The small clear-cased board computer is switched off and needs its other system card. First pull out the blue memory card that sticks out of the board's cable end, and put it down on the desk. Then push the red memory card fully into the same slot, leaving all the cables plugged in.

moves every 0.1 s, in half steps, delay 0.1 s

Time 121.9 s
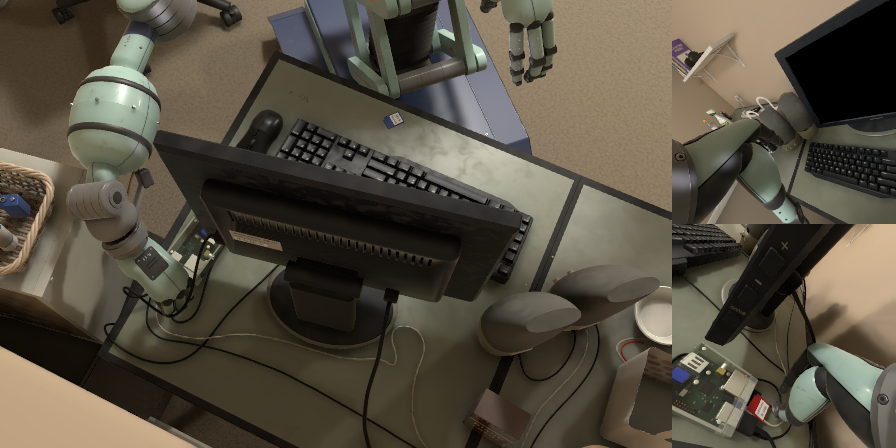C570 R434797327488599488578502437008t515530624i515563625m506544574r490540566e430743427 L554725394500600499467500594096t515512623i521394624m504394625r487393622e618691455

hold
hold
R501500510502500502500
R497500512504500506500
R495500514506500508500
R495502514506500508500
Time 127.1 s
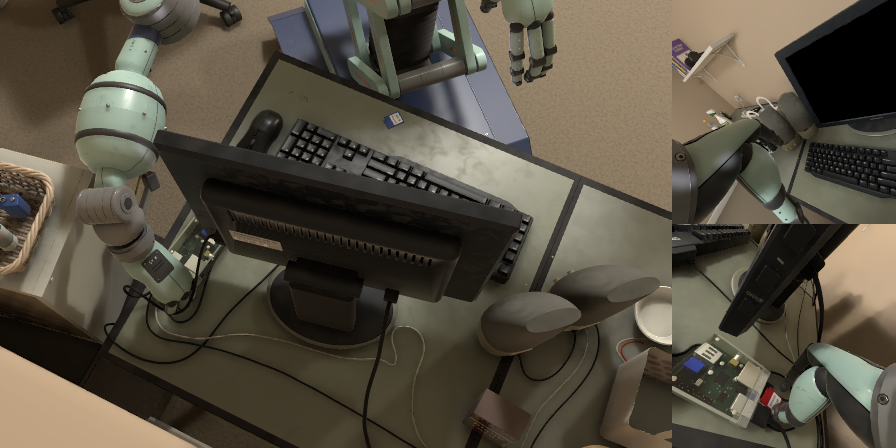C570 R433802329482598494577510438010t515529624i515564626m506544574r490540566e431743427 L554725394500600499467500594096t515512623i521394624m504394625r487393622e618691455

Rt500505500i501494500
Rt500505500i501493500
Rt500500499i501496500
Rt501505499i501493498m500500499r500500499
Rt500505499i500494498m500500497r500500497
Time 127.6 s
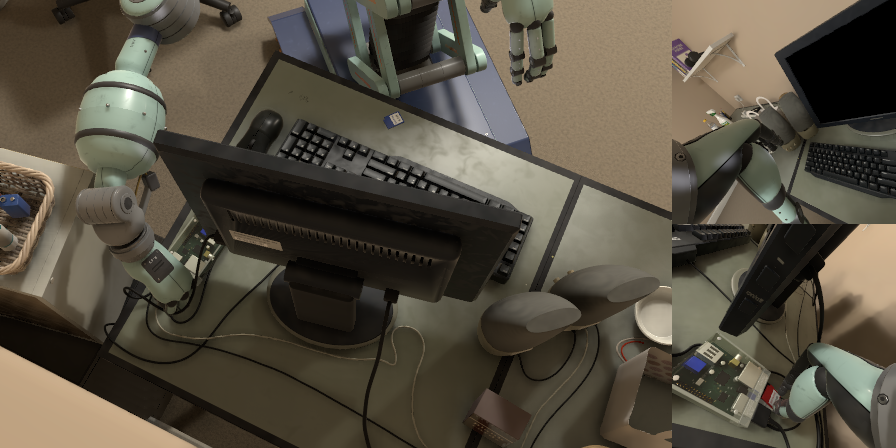C570 R433802329482598494577510438000t515535624i516556626m506544574r490540566e431743427 L554725394500600499467500594096t515512623i521394624m504394625r487393622e618691455

hold
Rm500500497r500500497
Rm500500497r500501497
Rt500500501i500500501m500500503r500500503
Rt500503501i500498501
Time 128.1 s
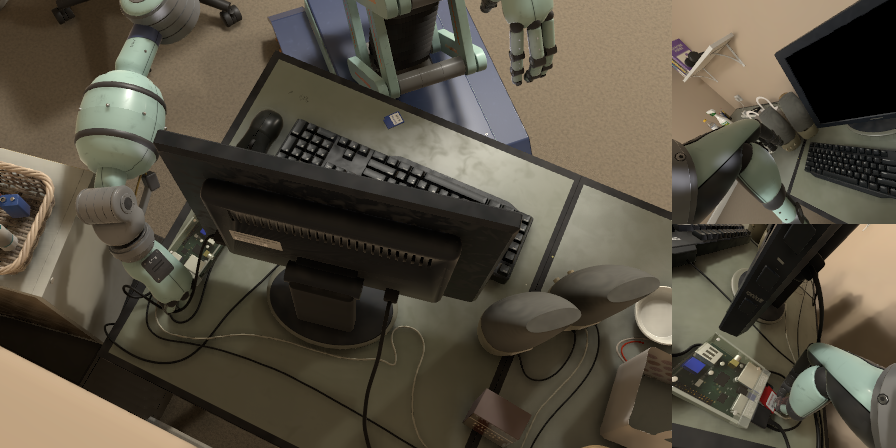C570 R433802329482598494577510438000t515538624i517552625m506544570r490541562e431743427 L554725394500600499467500594096t515512623i521394624m504394625r487393622e618691455

R502498506i501497500
R504498504t500506500i501495499
R504498504t500508499
R504498506
Rt500507498i500496499
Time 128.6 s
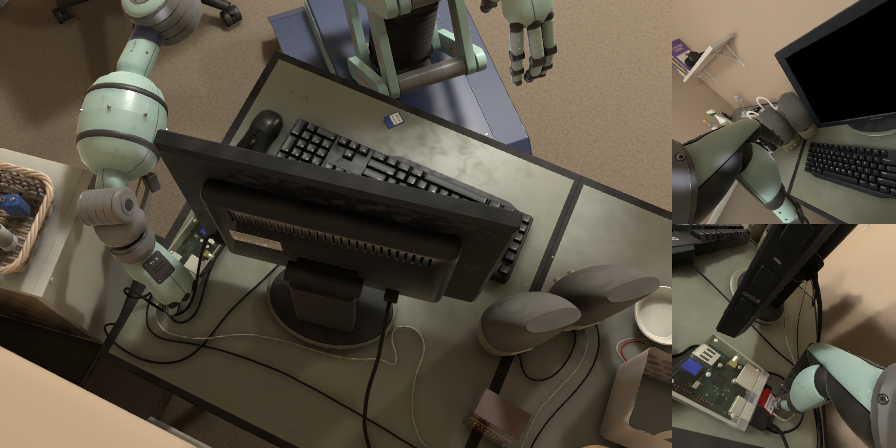C570 R433802329482598493578510438000t515540626i517551625m506544574r490540566e432743426 L554725394500600499467500594096t515512623i521394624m504394625r487393622e618691455

R500500508t501508497i501494498m500500497r500500497
hold
Rm500500497r500500497
Rm500500497r500501497
hold
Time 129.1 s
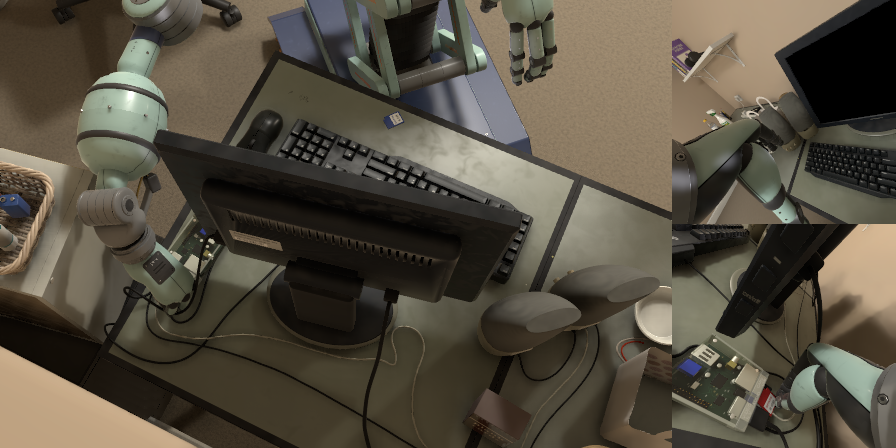C570 R433802328482598493578510438000t515541625i517551626m506544571r490540563e432743426 L554725394500600499467500594096t515512623i521394624m504394625r487393622e618691455

Rm500500498
Rr500500499
hold
hold
hold
hold
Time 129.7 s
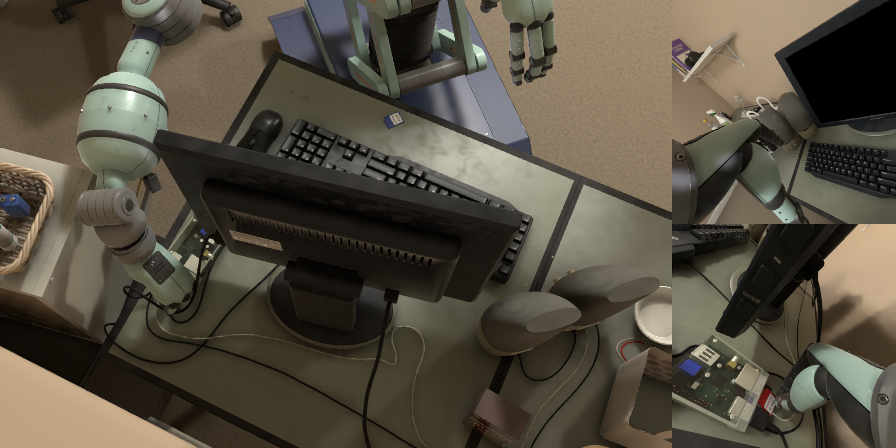C570 R433802328482598493578510438000t515541625i517551626m506544569r490541561e432743426 L554725394500600499467500594096t515512623i521394624m504394625r487393622e618691455

hold
hold
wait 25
R500492508
R500488508t501503499i500497499m500500501r500500501
R498488506502500502500t501495499i499505500m500500504r500499504
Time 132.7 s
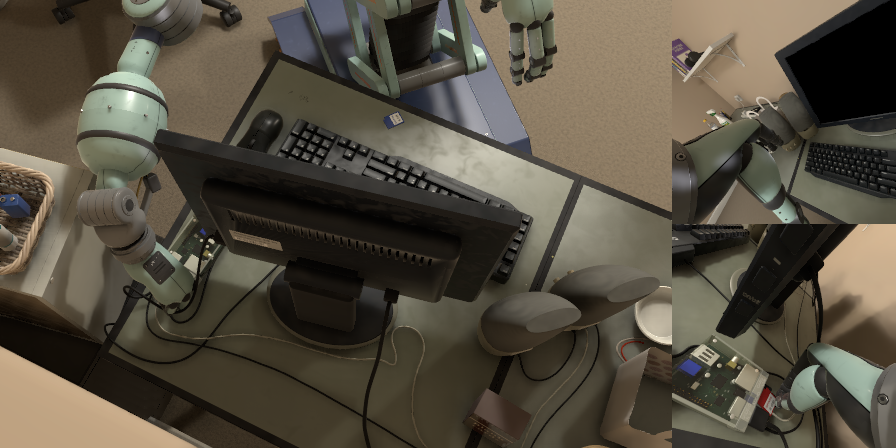C570 R433801328482598494577510438000t515541625i517551626m506544569r490541561e432743426 L554725394500600499467500594096t515512623i521394624m504394625r487393622e618691455

R496488506506500504500t500490499i498511500m500500505r500499505
R496488506506500504500i498513501m500500504
R498488508506498502500i499508500r500500502
Rm500500501
hold
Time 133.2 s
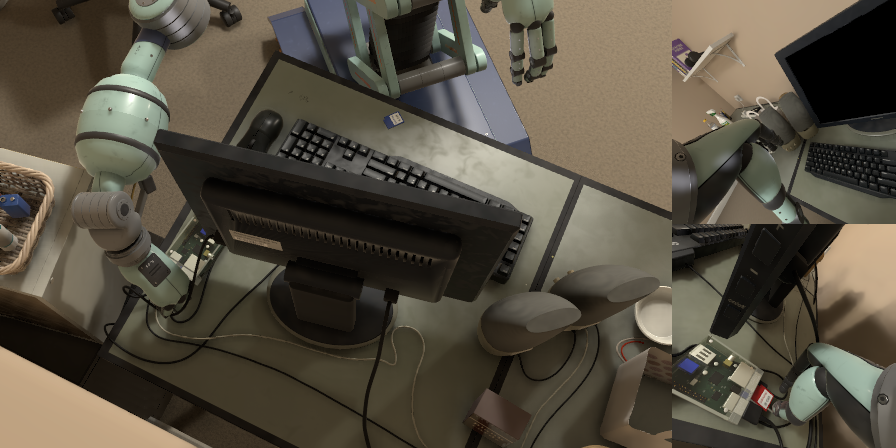C570 R432799328480598498578515439007t515532624i515563626m506544574r490540565e437740422 L554725394500600499467500594096t515512623i521394624m504394625r487393622e618691455

R503498512
hold
hold
hold
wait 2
R503504518
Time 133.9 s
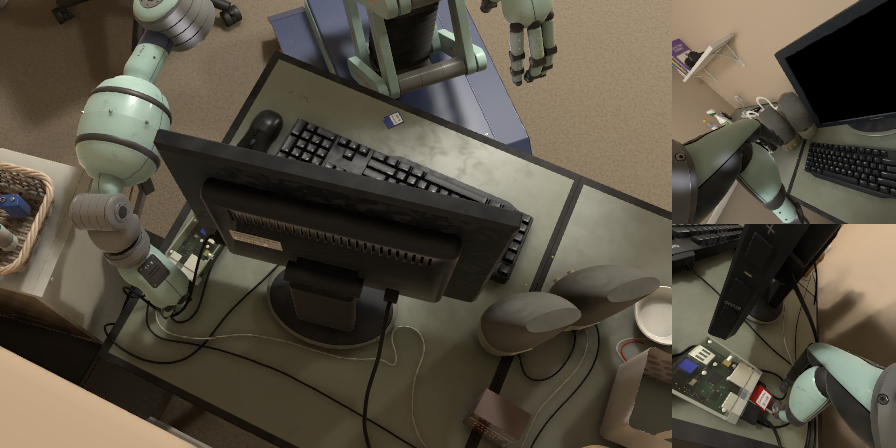C570 R432798328480598498578515439007t515531624i515563626m506544574r490540566e438740421 L554725394500600499467500594096t515512623i521394624m504394625r487393622e618691455

R503510524500502502500
R503510522
R503508516
R503504510
R502502508
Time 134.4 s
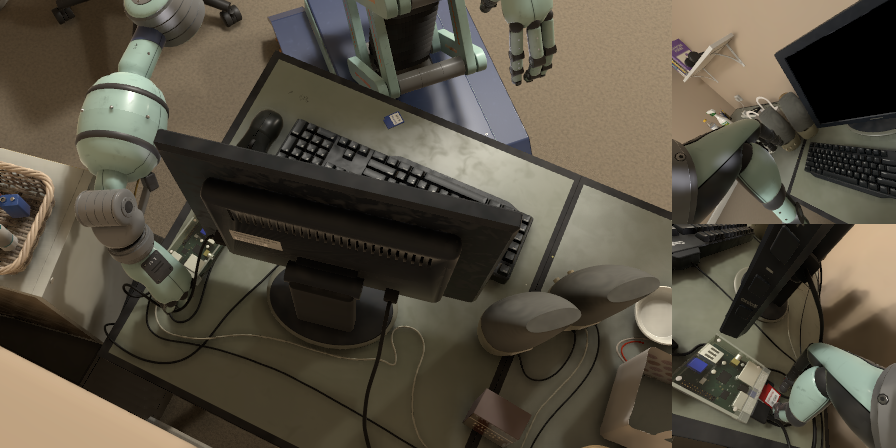C570 R432801330479598499577516439007t514531624i515563626m506544574r490540566e433742425 L554725394500600499467500594096t515512623i521394624m504394625r487393622e618691455

hold
hold
hold
R502496508t501496501i500504500
R504492508t501493500i500507500
R506492506498500498500t500490500i499510500
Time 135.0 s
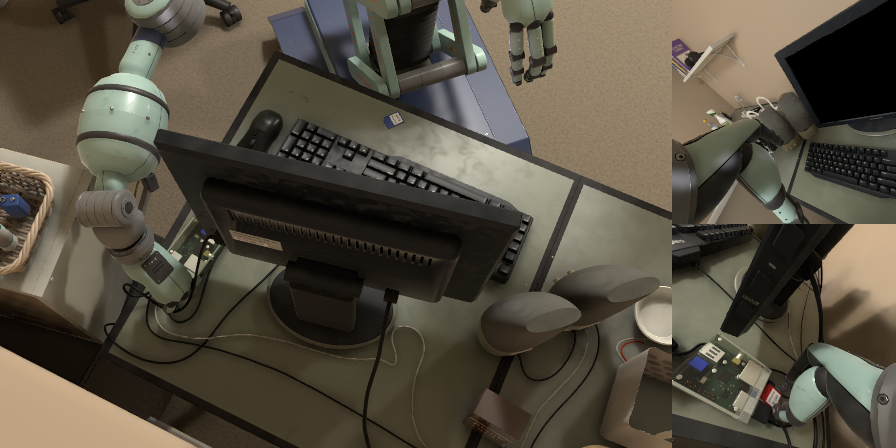C570 R432801330479598499577516439008t515530624i515563625m506544574r490540566e434742425 L554725394500600499467500594096t515512623i521394624m504394625r487393622e618691455

R504494506498502496500t500489500i499510500
R504496506498502496500 L500498504
R504496504496502496500
R506498504t500497500i500501500
R504498504498502496500t500499500
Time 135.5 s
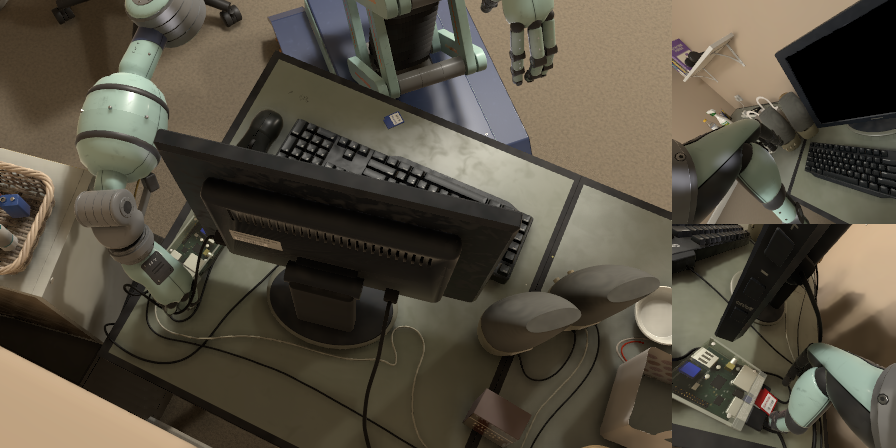C570 R433800329482598497577512437027t515518624i515576626m506544574r490540566e434742425 L554725394500600499467500594096t515512623i521394624m504394625r487393622e619691455

R504496504498502496500
R506496506496502496500t500501500
R506496506496502496500
R504496506
R504498506498502498500
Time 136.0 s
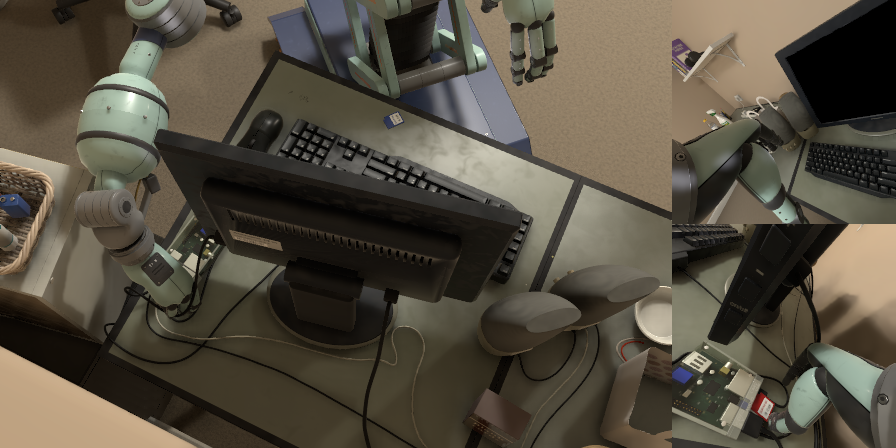C570 R434800328485599495576508436027t515518624i515576626m506544574r490540566e434743424 L554725394500600499467500594096t515512623i521394624m504394625r487393622e619691455

R502498508
hold
hold
hold
R503502512
R501506514
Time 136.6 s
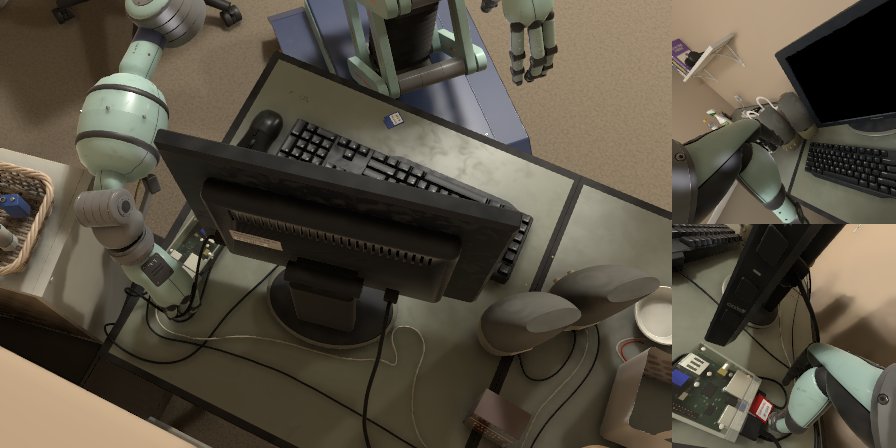C570 R434800327485599494576507436027t515518624i515576626m506544574r490540566e433743425 L554725394500600499467500594096t515512623i521394624m504394625r487393622e619691455

R501506512
R502504508
hold
R502502508
hold
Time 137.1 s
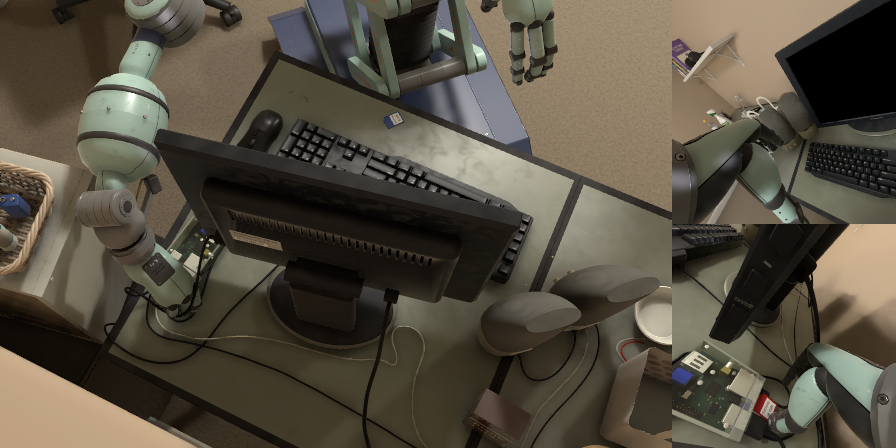C570 R434802328485599494576507436027t515518624i515576626m506544574r490540566e433744425 L554725394500600499467500594096t515512623i521394624m504394625r487393622e619691455

hold
hold
Rr500500501
hold
R501502510
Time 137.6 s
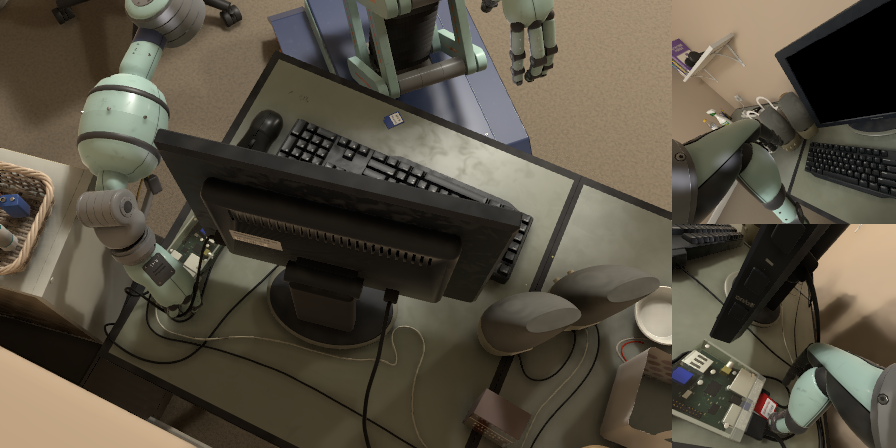C570 R434802328485599494576507436027t515518624i515576626m506544574r490540566e433744425 L554725394500600499467500594096t515512623i521394624m504394625r487393622e619691455

R502502508
R504500506
R506500506
R506500506r501500499
hold
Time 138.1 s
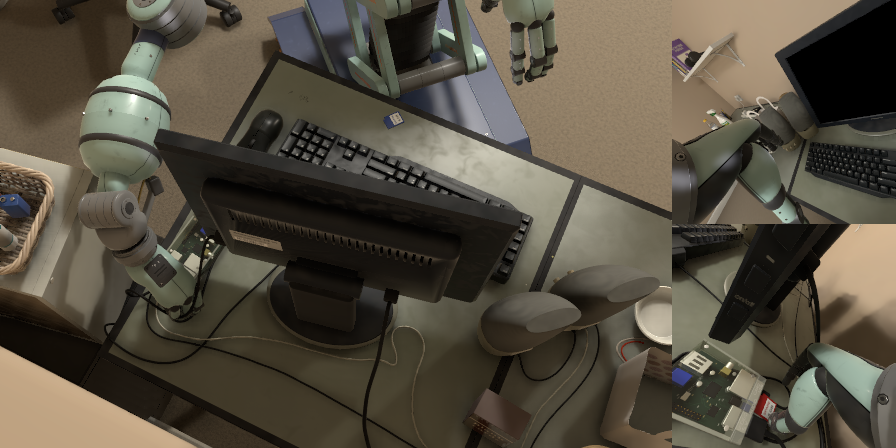C570 R435802327485599494576507436027t515518624i515576626m506544574r490540567e434744425 L554725394500600499467500594096t515512623i521394624m504394625r487393622e619691455

R504498508
L498500502
hold
R500500508r499500500
hold
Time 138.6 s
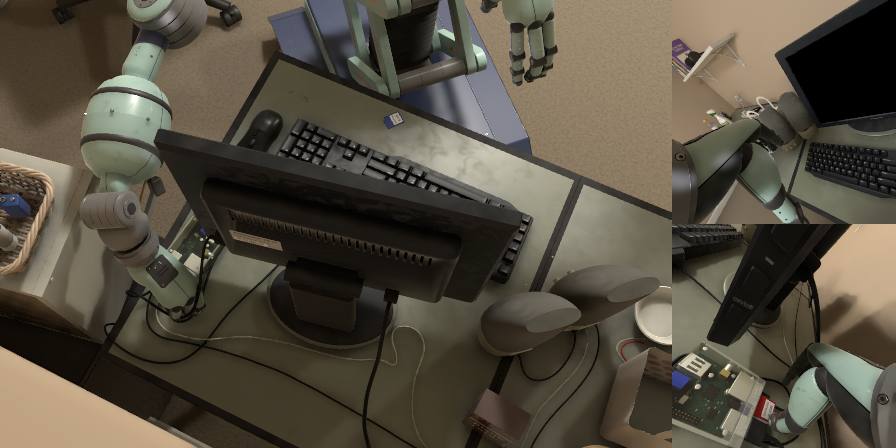C570 R435802327485599494576507436027t515518624i515576626m506544574r491540566e434744425 L554725394500600499467500594096t515512623i521394624m504394625r487393622e619691455

hold
hold
R504500508
R506500508
hold
R502498508
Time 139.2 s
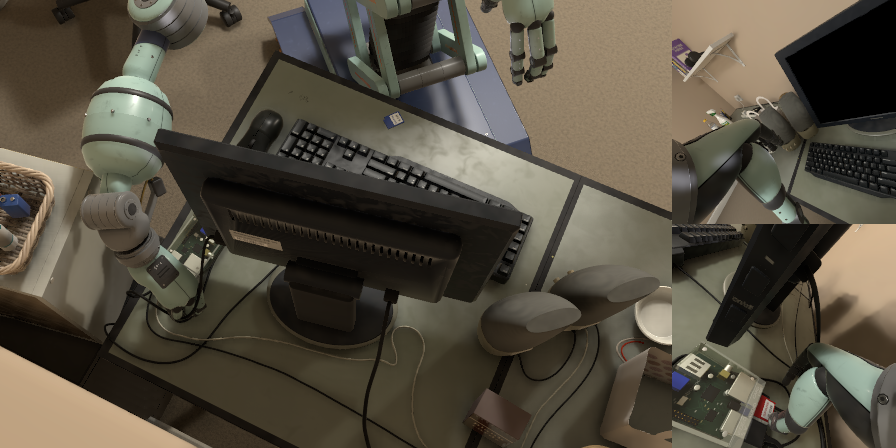C570 R436802327485599494576507436027t515518624i515576626m506544574r490540566e434744425 L554725394500600499467500594096t515512623i521394624m504394625r487393622e619691455

R500494508
R502490508
R502492508
hold
hold
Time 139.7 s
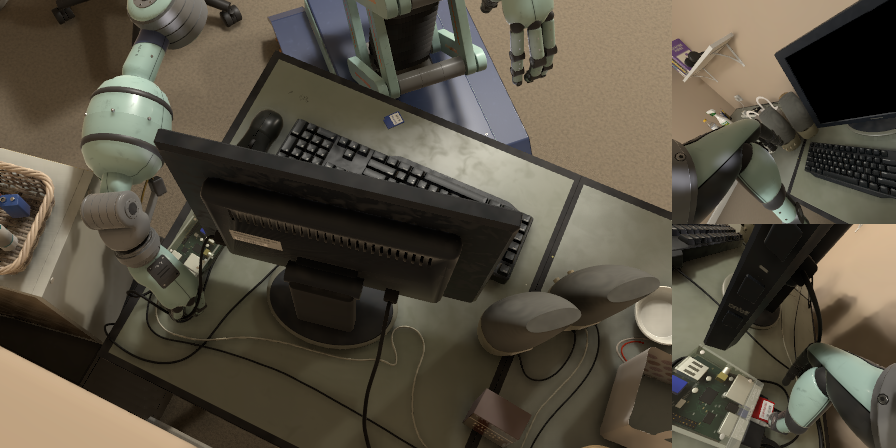C570 R436801327485599494576507436027t515518624i515576626m506544574r490540566e434744425 L554725394500600499467500594096t515512623i521394624m504394625r487393622e619691455

R507496510500496502500t500499500i500501500
R513496511498490502500t500495500i500505500r501501501
R517498511496488502500t500492500i500508500
R515498511496490502500t500490500i500510500r501500500
R515498511498490504500r499499500
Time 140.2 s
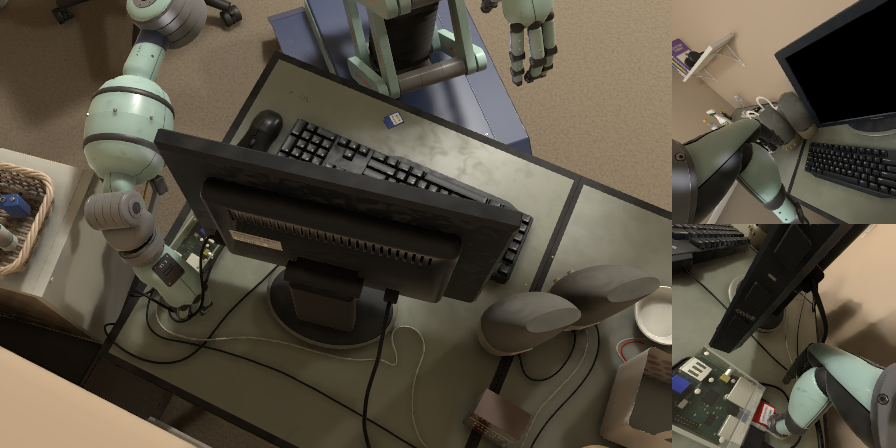C570 R438801327484598492580508440033t515514624i515580626m506544574r491541567e434744425 L554725394500600499467500594096t515512623i521394624m504394625r487393622e619691455

R515498511498490504500
R516498509496490502500
R514498509496490502500
hold
R502498508500498500500r501501499
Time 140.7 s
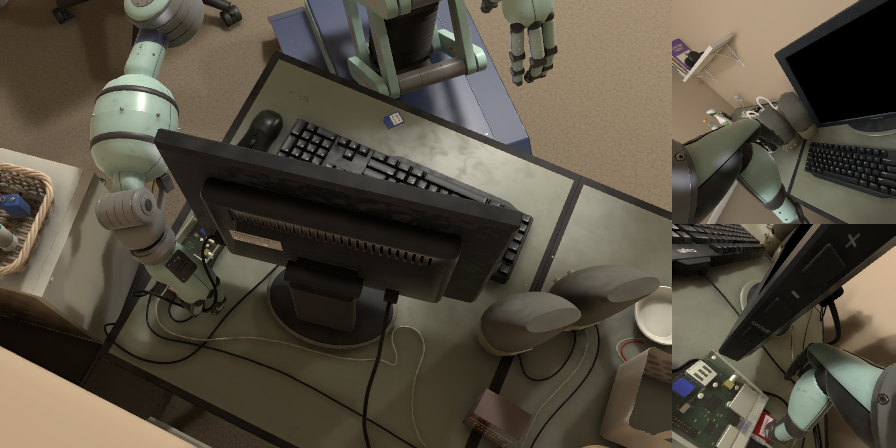C570 R442801328482598488585509448043t514507624i515587626m506544574r490540567e432745426 L554725394500600499467500594096t515512623i521394624m504394625r487393622e619691455

hold
hold
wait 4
R502496506
hold
hold
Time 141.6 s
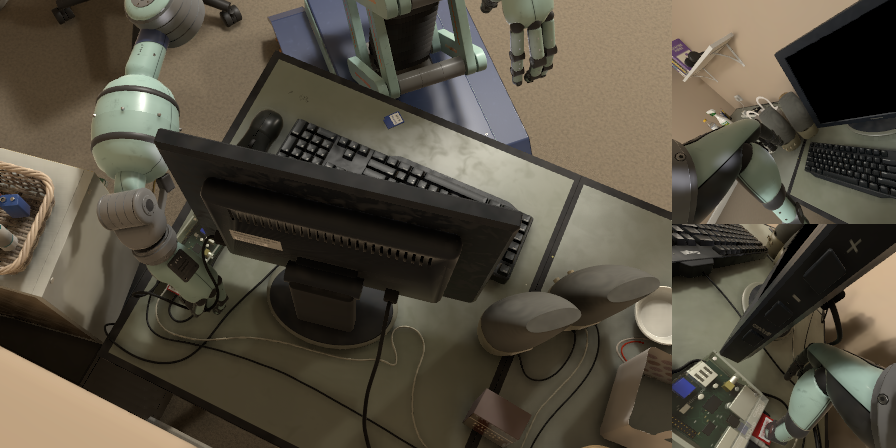C570 R442801328482598488585509449044t515507624i515587626m506544574r491541566e433745426 L554725394500600499467500594096t515512623i521394624m504394625r487393622e619691455

hold
R502500508
R507502510
R504502508
R502504506
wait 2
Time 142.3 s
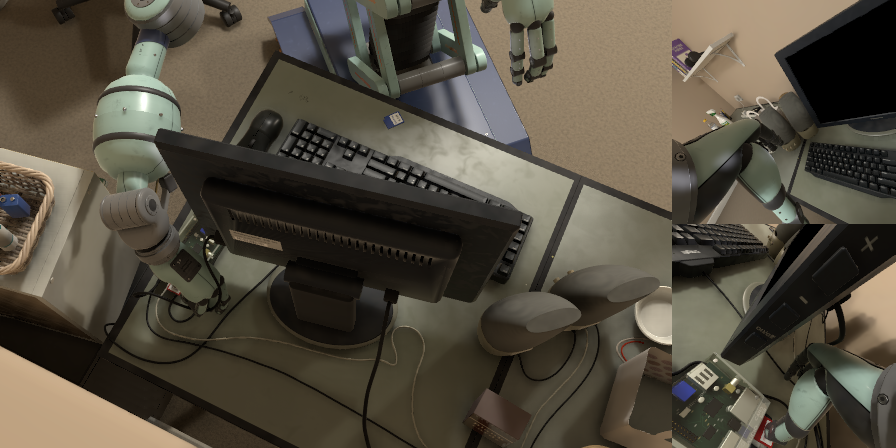C570 R443802328482598488585509449044t515507624i515587626m506544574r491541566e433745426 L554725394500600499467500594096t515512623i521394624m504394625r487393622e619691455

R502498506
R506498504
R508498502
R508498502
R508498502
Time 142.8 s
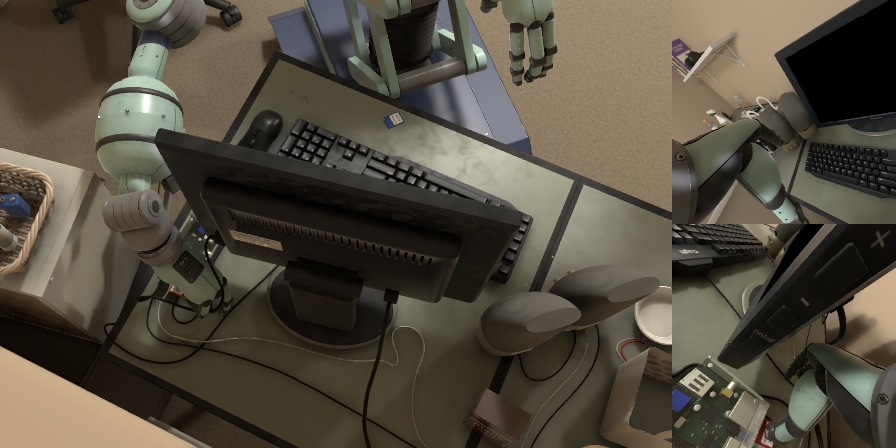C570 R444802328482598488586509449044t515507624i515587626m506544574r491541566e433746426 L554725394500600499467500594096t515512623i521394624m504394625r487393622e619691455

R506498502
R504498504
Rr499499501
hold
hold
